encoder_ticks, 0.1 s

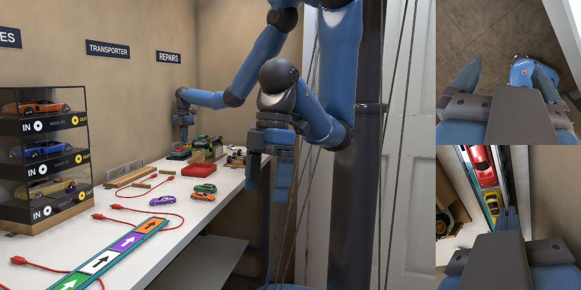R joints 49 32 65 0 -97 -110, 438 -624 72, 1 0 -100, 88 -48 1, 4. L joints 41 -9 133 0 -114 -24, 311 413 144, 14 11 -98, 29 -96 -7, 94. Torso joints 717. Base. Camera 485 1031 356, -13 -97 -19, -99 13 -1
2603,2410,2791,2050,947,794,4,2509,1947,3558,2049,755,1774,94,717,0,0,2048

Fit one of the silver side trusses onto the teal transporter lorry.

2603,2409,2790,2050,949,794,14,2509,1947,3558,2049,754,1774,94,717,0,0,2048
